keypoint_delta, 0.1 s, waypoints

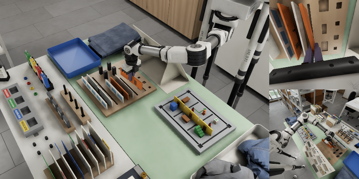R -18 1038 1114, -1 100 0, 73 0 68, 5. Base. Camera 1138, 0 71 70, 100 0 0

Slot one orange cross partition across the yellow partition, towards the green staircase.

R534473471509501501497501499 B499500500
